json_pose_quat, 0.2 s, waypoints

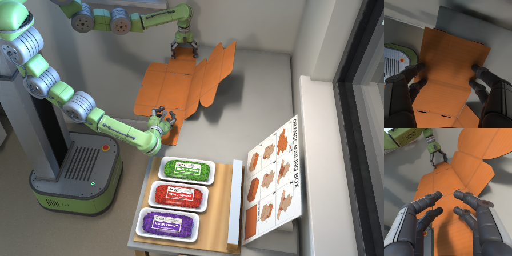R 569 -106 851, 7 94 -34, 94 -18 -29, 22, tips 18 -19 146, 18 19 147, -18 19 147, -18 -19 147. L 578 390 798, 0 0 -100, 97 24 0, 89, tips 18 53 147, 18 -52 147, -18 -53 147, -18 53 147. Base. Camera 825 -1263 2104, -8 66 -75, 99 13 1
{"right": {"position": [0.569, -0.106, 0.851], "rotation": [0.452, -0.679, -0.455, -0.357], "gripper": 0.022, "thumb": [0.018, -0.019, 0.146], "index": [0.018, 0.019, 0.147], "middle": [-0.018, 0.019, 0.147], "ring": [-0.018, -0.019, 0.147]}, "left": {"position": [0.578, 0.390, 0.798], "rotation": [0.001, -0.614, -0.789, -0.001], "gripper": 0.089, "thumb": [0.018, 0.053, 0.147], "index": [0.018, -0.052, 0.147], "middle": [-0.018, -0.053, 0.147], "ring": [-0.018, 0.053, 0.147]}, "base": [0.000, 0.000, 0.000]}

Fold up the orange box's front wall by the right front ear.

{"right": {"rotation": [0.452, -0.680, -0.455, -0.356]}, "left": {"position": [0.576, 0.390, 0.786], "rotation": [-0.001, -0.615, -0.789, -0.001], "gripper": 0.090}}
